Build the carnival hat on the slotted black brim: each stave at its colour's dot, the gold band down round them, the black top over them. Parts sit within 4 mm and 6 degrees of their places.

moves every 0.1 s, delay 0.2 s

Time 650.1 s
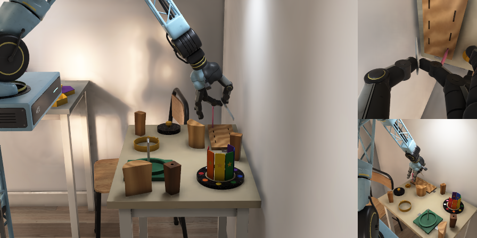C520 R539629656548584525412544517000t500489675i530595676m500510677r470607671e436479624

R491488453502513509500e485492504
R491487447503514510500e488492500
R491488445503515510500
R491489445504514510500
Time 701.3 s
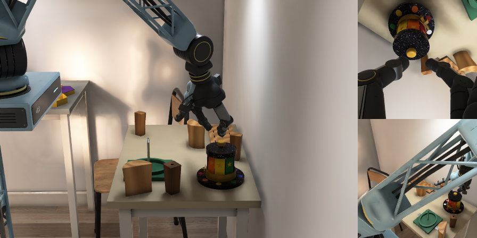C520 R522620565525592530432495573030t500472675i530622659m500526678r470624657e428482494

R455480499
R463485500
R472489500i500502498
R485494500
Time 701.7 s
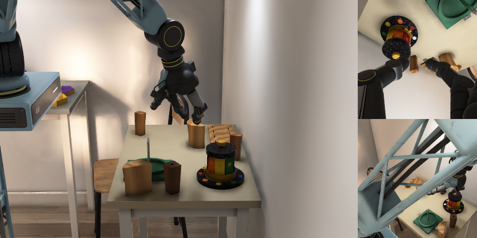C520 R504611565525592529432495573031t500472675i530623659m500526678r470624657e411472495

R495498500
hold
hold
hold
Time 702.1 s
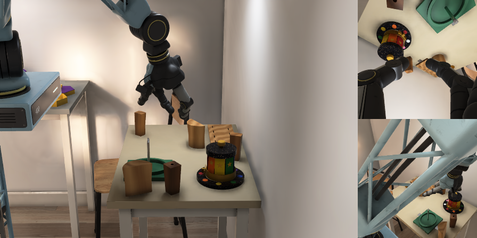C520 R498609565525592530431495573031t500472675i530623659m500526678r470624657e407471495

hold
hold
hold
hold
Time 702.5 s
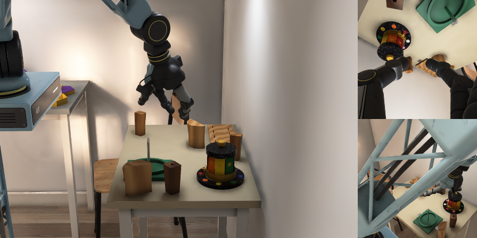C520 R498609565524592530431495573031t500472675i530623659m500526678r470624657e407471494

hold
hold
hold
hold
